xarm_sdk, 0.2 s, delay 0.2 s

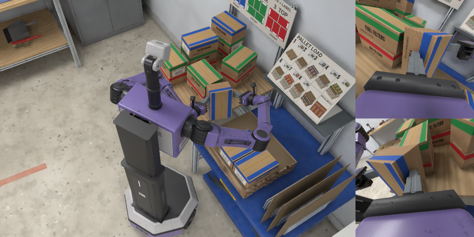R 553 -218 183, 15 93 -34, 94 -24 -23, 0. L 438 -96 177, 98 -6 -18, -3 -98 17, 0. Base. Camera -739 -626 1705, 51 32 -80, 52 -86 -2
right.set_servo_cartesian([553.4, -217.5, 182.7, -145.8, -65.7, 44.1])
right.set_gripper_position(0)
left.set_servo_cartesian([438.4, -96.0, 177.5, 135.8, -75.7, 41.5])
left.set_gripper_position(0)
base.move(0.0, 0.0, 0.0)

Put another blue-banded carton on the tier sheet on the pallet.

right.set_servo_cartesian([545.8, -209.8, 189.9, -143.8, -66.4, 43.9])
right.set_gripper_position(45)
left.set_servo_cartesian([441.5, -101.5, 187.5, 130.3, -76.4, 46.1])
left.set_gripper_position(4)
